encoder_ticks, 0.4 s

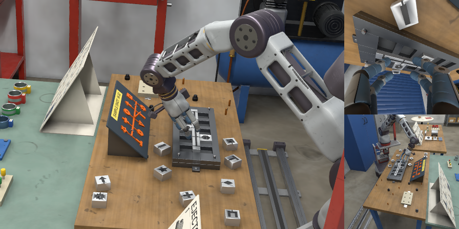R joints -13 48 81 -31 68 41, 903 16 87, -11 -51 -85, 98 -22 0, 46, tips 18 -31 147, 18 31 147, -18 27 146, -18 -27 146. Torso joints 396. Base. Camera -302 1106 967, 68 -57 -46, -61 -79 8
1905,2597,2969,1700,2825,2516,46,18,-31,147,18,31,147,-18,27,146,-18,-27,146,396,0,0,2048

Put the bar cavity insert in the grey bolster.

1839,2620,2958,1649,2756,2424,44,18,-30,147,18,31,147,-18,29,147,-18,-29,147,396,0,0,2048
